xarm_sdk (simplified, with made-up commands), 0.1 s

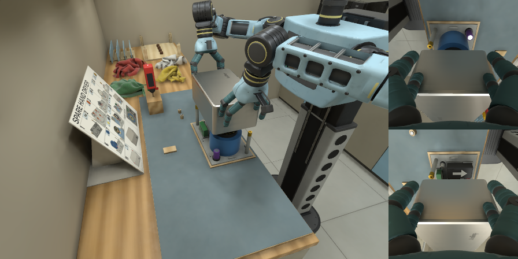R 390 -179 1095, 0 28 -96, -100 1 0, 96, tips 19 -56 131, 19 56 131, -19 56 131, -19 -56 131. L 392 129 1093, -1 -29 -96, 100 -1 0, 95, tips 18 56 132, 19 -56 131, -19 -56 131, -19 57 131. Base. Camera 656 580 1440, -20 -76 -62, -96 28 -3
right.set_servo_cartesian([390.3, -179.5, 1095.2, -179.9, 16.4, -90.5])
right.set_gripper_position(729)
right.move_thumb(18.6, -56.1, 131.1)
right.move_index(18.6, 56.0, 131.0)
right.move_middle(-18.6, 55.9, 131.0)
right.move_ring(-18.6, -56.3, 131.1)
left.set_servo_cartesian([391.6, 129.1, 1092.8, -179.8, 16.9, 89.6])
left.set_gripper_position(726)
left.move_thumb(18.2, 55.6, 131.5)
left.move_index(18.6, -56.1, 130.9)
left.move_middle(-18.6, -56.1, 131.0)
left.move_ring(-18.6, 56.6, 130.9)
base.move(0.0, 0.0, 0.0)

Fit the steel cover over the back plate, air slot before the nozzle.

right.set_servo_cartesian([389.0, -172.7, 1123.0, -179.9, 17.1, -90.4])
right.set_gripper_position(732)
right.move_thumb(18.6, -56.2, 131.1)
right.move_index(18.6, 56.0, 131.2)
right.move_middle(-18.6, 55.6, 130.7)
right.move_ring(-18.6, -55.6, 131.3)
left.set_servo_cartesian([390.9, 124.0, 1121.5, -180.1, 17.5, 89.5])
left.set_gripper_position(728)
left.move_thumb(18.2, 55.8, 131.5)
left.move_middle(-18.6, -53.2, 131.7)
left.move_ring(-18.6, 54.5, 131.6)
